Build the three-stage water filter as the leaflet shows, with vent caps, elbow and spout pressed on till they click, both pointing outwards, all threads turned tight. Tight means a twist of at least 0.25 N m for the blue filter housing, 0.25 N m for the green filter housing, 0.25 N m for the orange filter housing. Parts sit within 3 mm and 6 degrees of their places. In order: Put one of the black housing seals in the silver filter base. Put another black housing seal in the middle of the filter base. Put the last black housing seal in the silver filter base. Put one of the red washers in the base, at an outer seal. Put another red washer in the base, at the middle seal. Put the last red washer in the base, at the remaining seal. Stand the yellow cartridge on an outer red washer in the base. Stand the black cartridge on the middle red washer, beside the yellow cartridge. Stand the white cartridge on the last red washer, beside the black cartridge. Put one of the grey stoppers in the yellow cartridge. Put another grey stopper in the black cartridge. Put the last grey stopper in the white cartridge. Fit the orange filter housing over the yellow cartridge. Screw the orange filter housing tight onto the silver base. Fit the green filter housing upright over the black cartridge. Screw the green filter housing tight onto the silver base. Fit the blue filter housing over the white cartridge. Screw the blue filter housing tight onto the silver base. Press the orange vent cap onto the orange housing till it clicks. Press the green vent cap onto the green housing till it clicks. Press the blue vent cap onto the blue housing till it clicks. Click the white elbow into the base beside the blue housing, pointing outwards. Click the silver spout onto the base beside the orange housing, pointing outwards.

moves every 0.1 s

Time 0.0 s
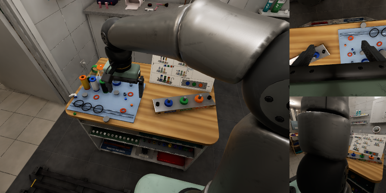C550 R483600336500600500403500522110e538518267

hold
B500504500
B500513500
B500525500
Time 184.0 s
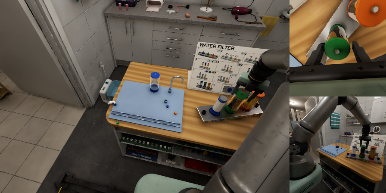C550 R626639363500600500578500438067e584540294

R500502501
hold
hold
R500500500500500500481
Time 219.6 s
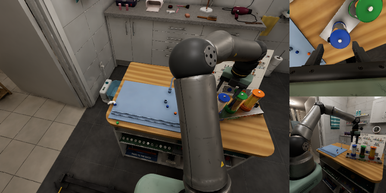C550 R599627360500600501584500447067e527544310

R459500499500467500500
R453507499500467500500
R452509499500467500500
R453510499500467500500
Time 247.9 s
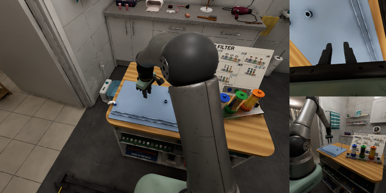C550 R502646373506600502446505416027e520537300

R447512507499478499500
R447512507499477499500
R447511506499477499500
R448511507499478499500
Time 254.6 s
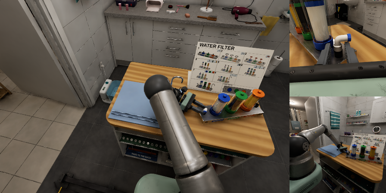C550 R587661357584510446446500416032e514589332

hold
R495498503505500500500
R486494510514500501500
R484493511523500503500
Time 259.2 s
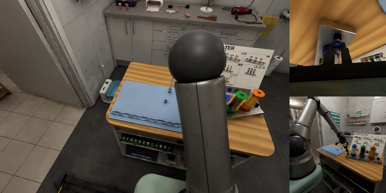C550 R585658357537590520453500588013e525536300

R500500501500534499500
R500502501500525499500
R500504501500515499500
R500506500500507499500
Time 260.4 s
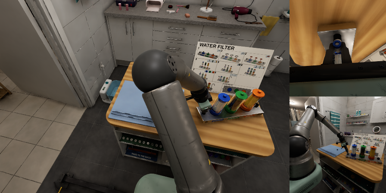C550 R585659357544589507485500599013e507549307

R500499501
hold
hold
R500499501499499500515
hold
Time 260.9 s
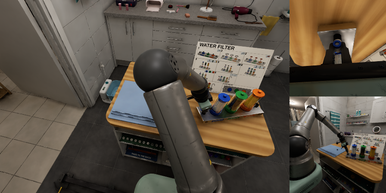C550 R585659357543590506485500599025e508548307

R500499500
hold
R500489500501501501500
R499468501501502503500
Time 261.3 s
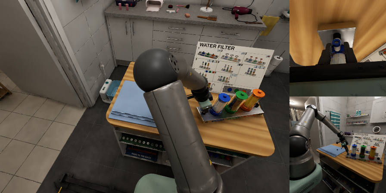C550 R585656357543590506486500599028e508547305

R493457506501504506500
R485460515501506509500
R477469525501507510500
R471479532501507509500
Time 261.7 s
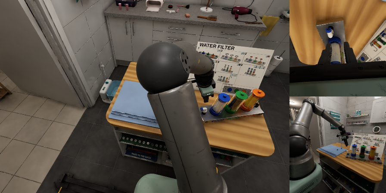C550 R579639364532595505494497600028e510540299

R467487537500507509500
R467489538500507509500
R468489537500507508500
R467489537500506508500
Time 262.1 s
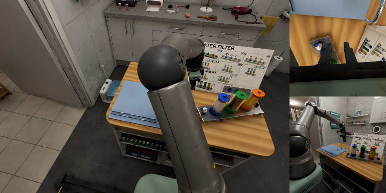C550 R564633380520598502506497600028e510545305

R467490538500506509500
R468490538500507509500
R469495535500507509500
R471506531500508510500
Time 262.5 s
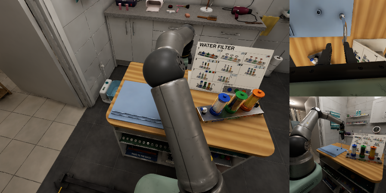C550 R550629397507600500516499599028e514553314

R480509522500506508500
R492506510500503504500
hold
hold
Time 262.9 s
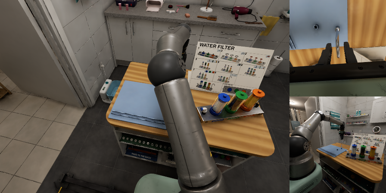C550 R544632403500600499522501597028e516558318

hold
R501513499
R501526499501500501500
R500531499
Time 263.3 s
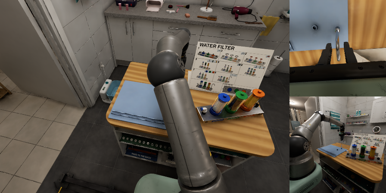C550 R544638402499600500522500597028e516559319

R500529499
R500526500
R500520500
R500511500e496507503
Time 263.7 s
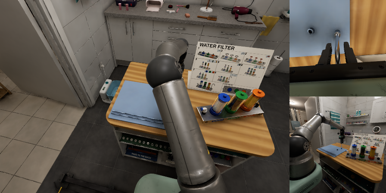C550 R544649402499600500522500597028e515562321

R500503500
hold
hold
R500500500500500500472
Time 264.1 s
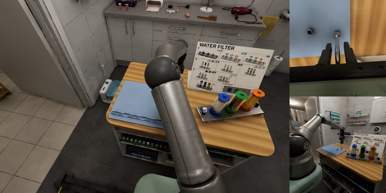C550 R544650402499600500522500597028e514563321

hold
hold
hold
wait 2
R500499500500493499500
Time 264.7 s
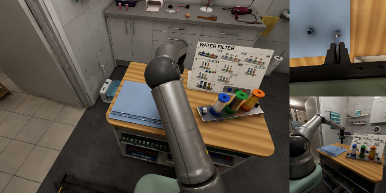C550 R544650402499600500522500597009e514563321

R499499501500485499500
R500498501499481499500
R500498501500481500500
R500497501500482500500
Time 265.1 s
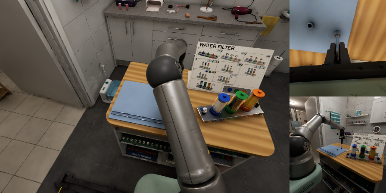C550 R544649402500600500496500600009e516562321

R500496501500482500500
R500496501500482500500
R500495501500482500500
R500494501500482500500
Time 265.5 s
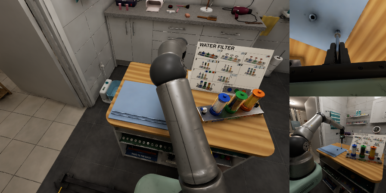C550 R544647403500600500468500595009e518561321

R500493501500482500500
R500491500500481500500
R500492500500483500500
R500495500500490500500
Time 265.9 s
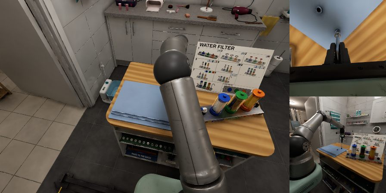C550 R544644403500600500443500582009e521558320

R500498500
hold
hold
R513483497500502500500
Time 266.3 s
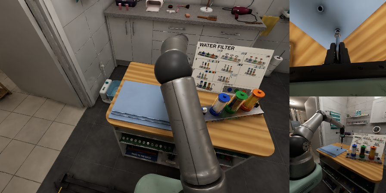C550 R545643403500600499441501581009e521558320

R529469493500504500500e510486493
R542471488500505501500e515486494
R547481487500504500500
R551484487500504500500
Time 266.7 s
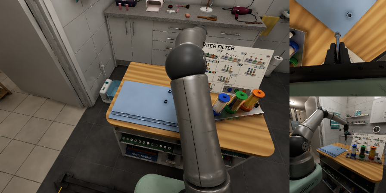C550 R564631398500600500447500585009e527552317

R552484486500505500500
R552485486500505500500
R552484486500504499500
R551484487500504499500
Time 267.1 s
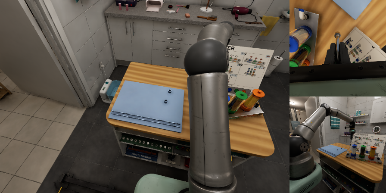C550 R587624392500600500453500588009e538548316

R550484487500504500500e524500501
R551484487500504500500e525502502
R551485486500504500500e528503502
R552484486500505500500e530505501
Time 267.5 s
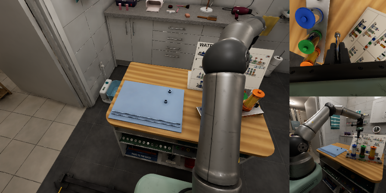C550 R610617385500600500459500591009e550549317

R551484487500505500500
R551485487500504500500
R551485486500504500500
R552485486500504500500
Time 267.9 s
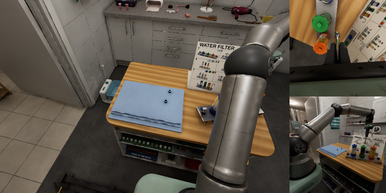C550 R633610379500600500465500594009e566552317

R552486487500504499500
R552489487500505499500
R552496486501506500500
R549511487501506500500
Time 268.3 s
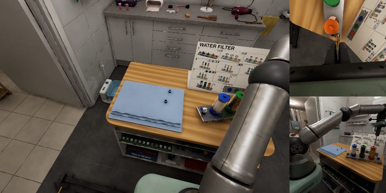C550 R656607373500600500473500596009e586562315

R542526489500506500500
R529540493500506500500
R517550496500506500500
R506553499500505499500e491508512
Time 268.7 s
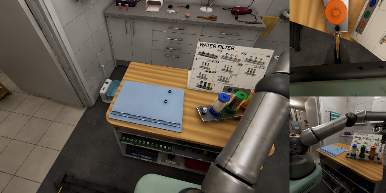C550 R667626370500600500482500598009e597573314

R501551500500504499500e488507513
R500531499e493504507
Re498501503
hold
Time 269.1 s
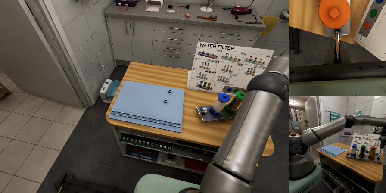C550 R668637370500600500484500599009e594575318

hold
R500508500
R500515500
R500515501
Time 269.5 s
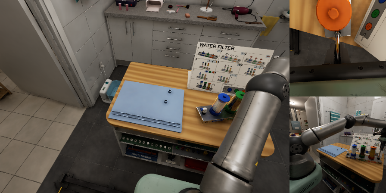C550 R667641370500600500484500599009e593576318

R500510501
R500505500
hold
hold
R500503500
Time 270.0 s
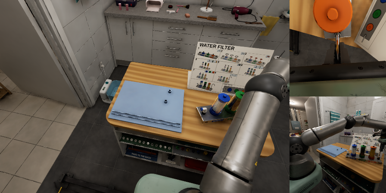C550 R668643370500600500484500599009e593577319

R500507500
R500508500
R500510500
R500513500
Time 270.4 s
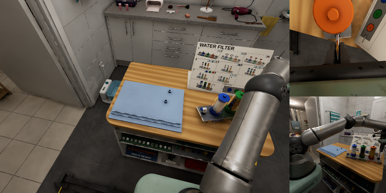C550 R668645370500600500484500599009e594577319

R500515500
R500516501
R500515501
hold
hold
